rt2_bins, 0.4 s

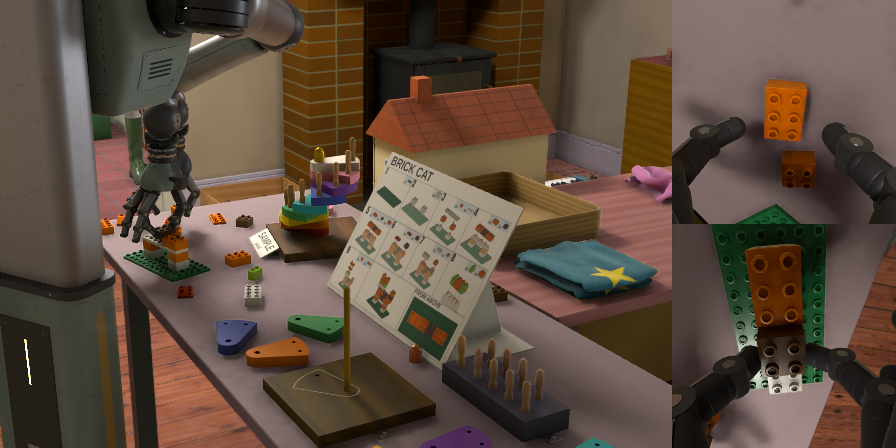R 320 113 83, -6 2 -100, -95 30 7, 25, tips 0 -23 144, 23 79 145, 0 20 145, -23 78 145. L 513 247 48, -4 5 -100, 47 -88 -6, 54, tips 0 36 145, 23 -103 129, 0 -35 146, -23 -101 131. Base. Camera -1201 -1186 757, 82 47 -32, 50 -87 -1

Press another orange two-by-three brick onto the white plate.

0 127 125 123 128 129 129 234 128 128 128 128 128 128 128 128 128 128 128 128 128 128 128 128 128 128 147 128 128 128 128 128 128 128 128 128 128 128 128 128 128 128
